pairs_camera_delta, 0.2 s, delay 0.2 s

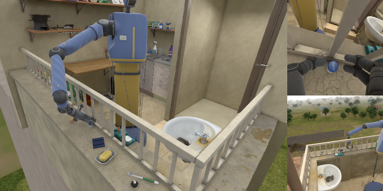R -425 210 1404, 55 46 70, 75 11 -65, 46, tips 0 -35 159, 15 34 160, -15 33 160. Base. Camera 1693, 5 -90 -43

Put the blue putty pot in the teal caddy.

position x=-1 y=+19 z=+9 rotation rx=+0.0 ry=+0.0 rz=+0.0 grip=-1 thumb thumb_x=+0 thumb_y=+0 thumb_z=+0 index index_x=+0 index_y=+0 index_z=+0 middle middle_x=+0 middle_y=+0 middle_z=+0 | base forward=+0 left=+0 turn_left=+0.0
